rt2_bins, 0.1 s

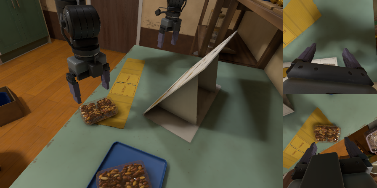R 479 -265 112, 0 0 -100, 51 -86 0, 94. L 173 134 132, 0 0 -100, -33 95 0, 87. Base. Camera 894 -255 432, -73 28 -63, 29 95 8

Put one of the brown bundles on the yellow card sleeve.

0 128 128 128 128 128 128 0 128 128 128 128 128 128 19 129 128 129
